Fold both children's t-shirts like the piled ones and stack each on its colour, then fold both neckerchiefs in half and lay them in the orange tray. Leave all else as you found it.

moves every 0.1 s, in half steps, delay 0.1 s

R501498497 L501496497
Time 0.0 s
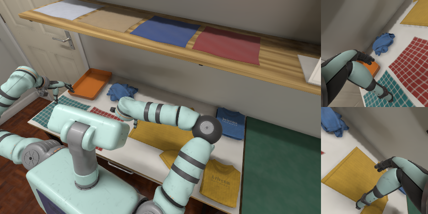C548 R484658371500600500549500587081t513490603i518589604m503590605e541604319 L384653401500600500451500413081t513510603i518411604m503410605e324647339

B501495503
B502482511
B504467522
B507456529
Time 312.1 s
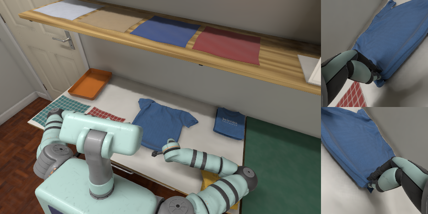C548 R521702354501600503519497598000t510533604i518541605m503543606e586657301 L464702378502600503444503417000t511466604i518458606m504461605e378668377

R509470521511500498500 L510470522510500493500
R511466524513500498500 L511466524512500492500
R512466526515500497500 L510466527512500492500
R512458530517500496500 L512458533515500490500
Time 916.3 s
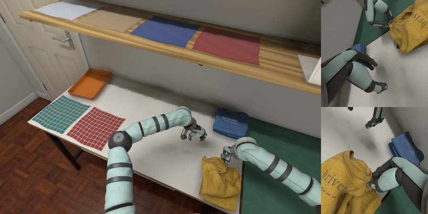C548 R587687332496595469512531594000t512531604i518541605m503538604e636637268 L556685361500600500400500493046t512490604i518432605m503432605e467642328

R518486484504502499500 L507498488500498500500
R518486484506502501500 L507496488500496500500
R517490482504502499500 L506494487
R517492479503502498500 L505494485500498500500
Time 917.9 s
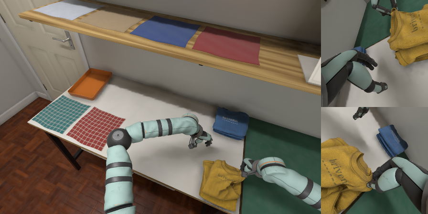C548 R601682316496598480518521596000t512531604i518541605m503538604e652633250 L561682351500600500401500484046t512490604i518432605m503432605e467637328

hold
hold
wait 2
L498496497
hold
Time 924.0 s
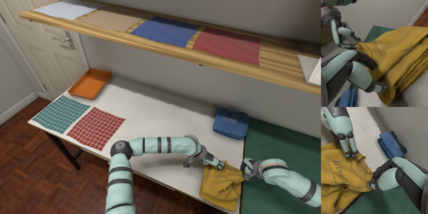C548 R600680316498599483511517598000t512531604i518541605m503538604e652633248 L573694329533594505412529537046t512490604i518431605m503432605e467658327

Le506496501
hold
hold
hold
L501496497499500498500t500496500i500504500m500504500
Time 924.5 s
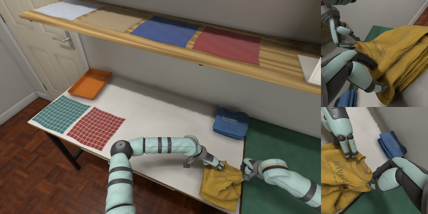C548 R600680316498599483511517598000t512531604i518541605m503538604e652633248 L573694329533594505412529537046t512490604i518431605m503432605e467658328

L503496498498500494500t500495500i500505500m500505500
L505498497497500492500t500495500i500505500m500505500
L504498495496500491500t500496500i500505500m500505500
L504498495495500489500t500496500i500505500m500505500
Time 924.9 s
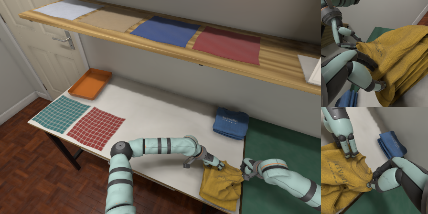C548 R600680316498599483511517598000t512531604i518541605m503538604e652633248 L574694328537593504413533536036t513486604i518436605m503437605e467660327

L504498495494500487500t500496500i500505500m500505500
L504498495496500486500t500496500i500505500m500505500
L502498496496500486500t500496500i500505500m500505500
L502498496495500489500t500496500i500505500m500505500
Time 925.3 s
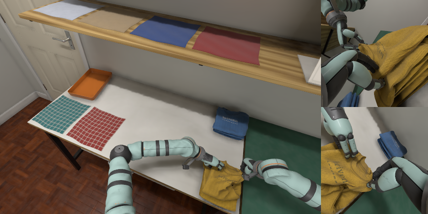C548 R600680316498599483511517598000t512531604i518541605m503538604e652633248 L576694328546589500417543535026t513481604i518443605m503443605e465665326

L504496495t500496500i500505500m500505500
L504494495t500496500i500505500m500505500
L504494495t500495500i500506500m500505500
L504494495t500495500i500506500m500505500
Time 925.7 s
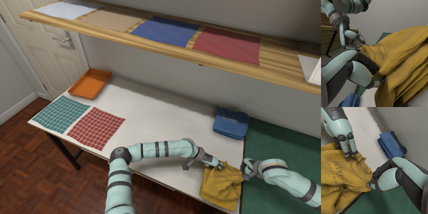C548 R600680316498599483511517598000t512531604i518541605m503538604e652633248 L577694327549587498418546534014t513476605i518449606m503450605e465668325

L505494497t500495500i500506500m500505500
Lt500495500i500506500m500505500
L501496497t500495500i500506499m500505500
Lt500495500i500507498m500505500
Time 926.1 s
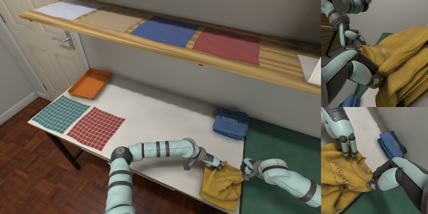C548 R600680316498599483511517598000t512531604i518541605m503538604e652633248 L578694327549587498418546534004t513471605i518455606m503455606e466668325

Lt500494499i500506498m500506499
Lt500496499i500503499m500503499
Lt501481493i498511495m501507496
Lt504467484i497521490m501512493
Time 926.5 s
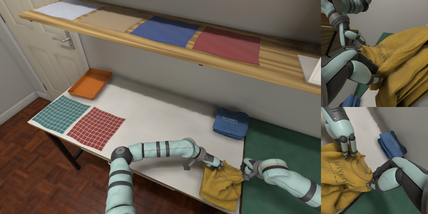C548 R600680316498599483511517598000t512531604i518541605m503538604e652633248 L578694327549587498418546534002t513471605i518457606m503457606e466667325

Lt506459474i497528483m501515490
hold
Lt506459474
hold
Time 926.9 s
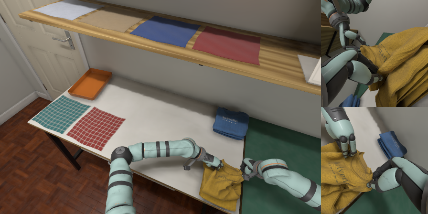C548 R600680316498599483511517598000t512531604i518541605m503538604e652633248 L578694327549587498418546534000t513470605i518458606m504457606e466667325

Lm501515491
hold
Lt506459475
Lm502516491
Li496528483
hold
L498494497t506458474
L497486495
L496482493
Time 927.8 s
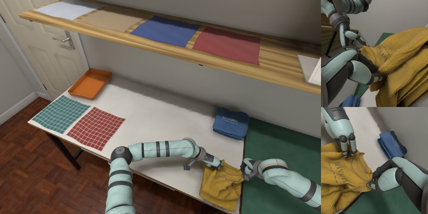C548 R600680316498599483511517598000t512531604i518541605m503538604e652633248 L577693327549587498418546534000t513470605i518458606m503458606e466667325

L494482494
L495482496
L497482495
L497486495
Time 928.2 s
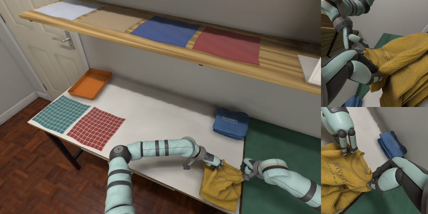C548 R600680316498599483511517598000t512531604i518541605m503538604e652633248 L576690326549587499418546534000t513470605i518458606m503458606e465665326

hold
hold
L499496498
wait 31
R501492502503500501500 L493486497502500499500
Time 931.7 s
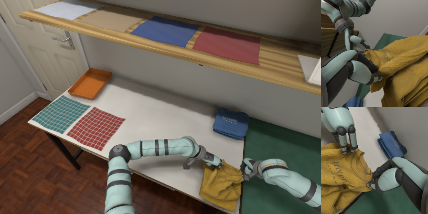C548 R600680316498599483511517598000t512531604i518541605m503538604e652633248 L576689326549587498418546534000t513470605i518458606m503458606e464664326

R503488505504500499500 L489474498
R503488505504500499500 L487470499502500499500
R503488505504500499500 L486470497503500498500
R503488505504500499500 L486472497503500498500
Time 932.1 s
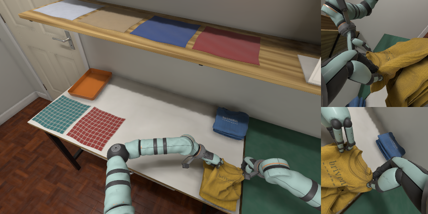C548 R600678317498599485511515598000t512531604i518541605m503538604e652632248 L574685326550587499419547535000t513470605i518458606m503458606e462662326

R505486504504500499500 L487472499
R501484497504500499500 L491474494502500499500
R496480486504500499500 L494478487
R494478483504500499500 L495482484502500499500
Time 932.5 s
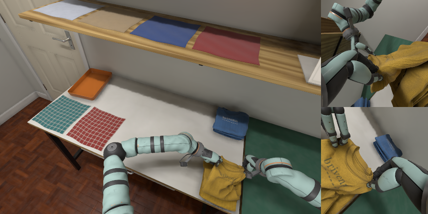C548 R601676318498599489511512599000t512531604i518541605m503538604e653632247 L572679326551586501419547535000t513470605i518458606m503458606e460659326

R494478483504500499500 L495482484
R494478483504500499500 L493482486
R494478483 L493480486503500501500
R492478484503500501500 L496480486e497482502
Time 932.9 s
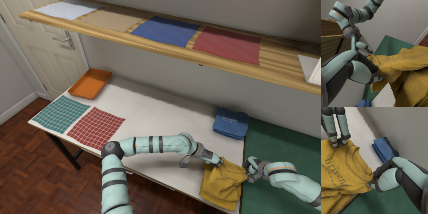C548 R600671315499600492511508599000t512531604i518541605m503538604e654629244 L570675323551586502419547536000t513470605i518458606m503458606e458655326

R492478484504500499500 L495482484e498484501
R492482481504500499500 L494482483e494490499
R493482478504500499500 L492484481502500499500e494492499
R492482477 L492486481e494492499
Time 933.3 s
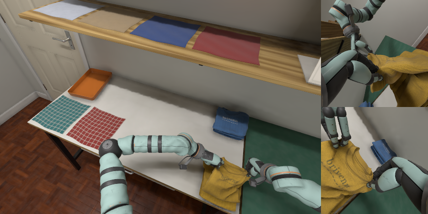C548 R598668312499600495511505599000t512531604i518541605m503538604e654627243 L569672320551586503419547536000t513470605i518458606m503458606e457652326

R490484478502500499500 L491486479e494490499
R490484478504500499500 L492484481
R490484478504500499500 L492484481502500499500
R490482478504500499500 L493484478
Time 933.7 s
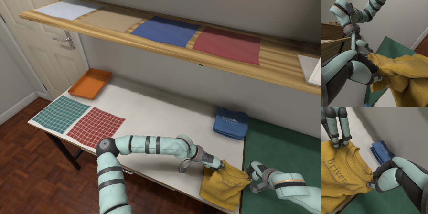C548 R596665307499600498511502599000t512531604i518541605m503538604e655624240 L568669316551586504419547536000t513470605i518458606m503458606e455649325

R491484479 L492486481
R496490486 L494490487
R498494494
hold
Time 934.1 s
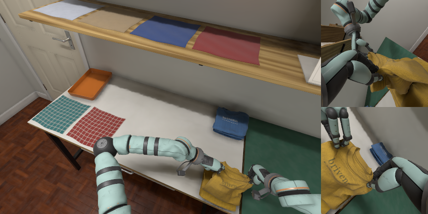C548 R595662303500600500511500599000t512531604i518541605m503538604e655622238 L566667313552586504420547537000t513470605i518458606m503458606e453647325

hold
R499496498502500499500
hold
hold
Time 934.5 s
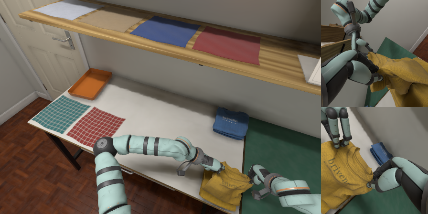C548 R595662303500600500511500599000t512531604i518541605m503538604e655622238 L566667313552586504420547537000t513470605i518458606m503458606e453647325

hold
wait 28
R504502509498500501500 L504502507
R509506521 L508506516
R511510524496500501500 L509506521
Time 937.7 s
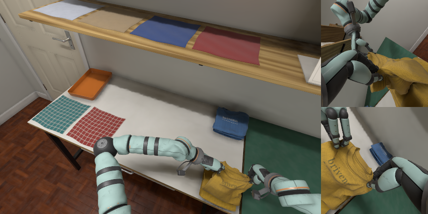C548 R595663304500600500511500599000t512531604i518541605m503538604e655623239 L567667314552586504420547537000t513470605i518458606m503458606e454648325

R511510524496500501500 L509506521498500501500
R508508523496500501500 L509506521
R509508521 L508508519
R508512519497500499500 L506512517500500500500
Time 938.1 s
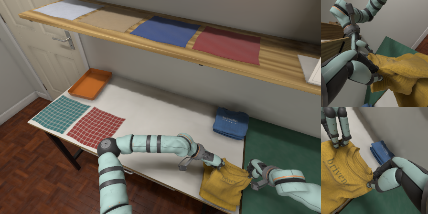C548 R598665310499600496511504599000t512531604i518541605m503538604e654625242 L569669319551586503419547536000t513470605i518458606m503458606e456651326

R508516519496500501500 L507514514
R508518519496500501500 L507514514498500501500
R506518517 L507514514
R506518517497500499500 L506516513
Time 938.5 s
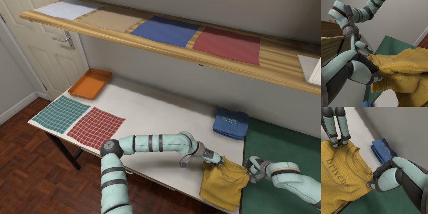C548 R600669315499600492511508599000t512531604i518541605m503538604e653628245 L571673323551586502419547536000t513470605i518458606m503458606e458654326

R508518516496500501500 L504516514
R506520513496500501500 L503516512
R505520511 L504516507498500501500
R504520509498500501500 L504518507
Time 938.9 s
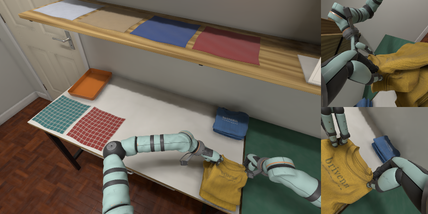C548 R601674319499599489511511599000t512531604i518541605m503538604e653631247 L572677326551586502419547536000t513470605i518458606m503458606e460658326

R504520509496500501500 L504518509
R503520512496500501500 L504518509
R502520511497500499500 L503518508498500501500
R503520508497500499500 L502516506
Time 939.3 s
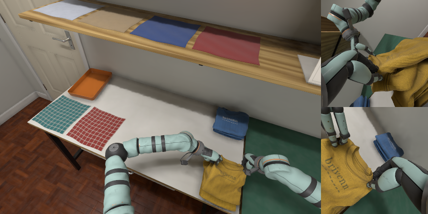C548 R602679322498599486511514598000t512531604i518541605m503538604e652634250 L573682329550586501419547536000t513470605i518458606m503458606e462661326

R503520505 L502516503
R502518503498500501500 L501516502
R502518503496500501500 L501516502
R501518504496500501500 L502516503498500501500
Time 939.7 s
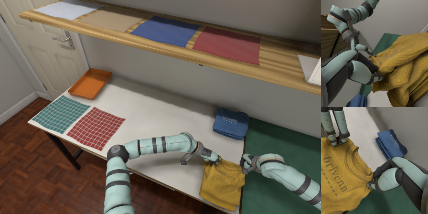C548 R603685323498599484511516598000t512531604i518541605m503538604e651637251 L574687330550587500419547535000t513470605i518458606m503458606e463664326

R501520504 L502516503e506508498
R502522503496500501500 L498516501
R502522499494500502500 L497514499
R502522499496500501500 L497514499497500499500
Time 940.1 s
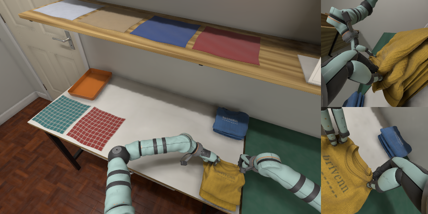C548 R604690325498598480511520597000t512531604i518541605m503538604e650639253 L574691331549587499419546535000t513470605i518458606m503458606e463666325

R500520500496500501500 L498514501
R500512500
hold
hold
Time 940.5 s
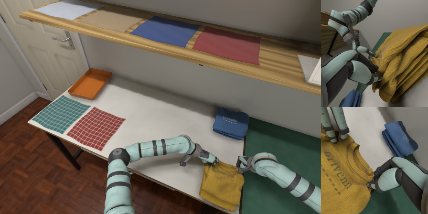C548 R604694325497597477511524597000t512531604i518541605m503538604e650642254 L574694332550587498419547534000t513470605i518458606m503458606e463669324

hold
hold
R499494498 L499490498
R496488498 L498482497
R496486498 L495480496
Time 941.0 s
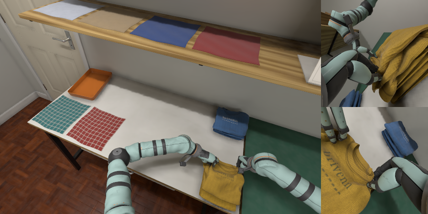C548 R604694325497597477511523597000t512531604i518541605m503538604e650641254 L574693332550587498419547534000t513470605i518458606m503458606e463668325

R496486498 L495480496
R494488499 L497480495
R494490499 L496482498
R491494501 L491490501
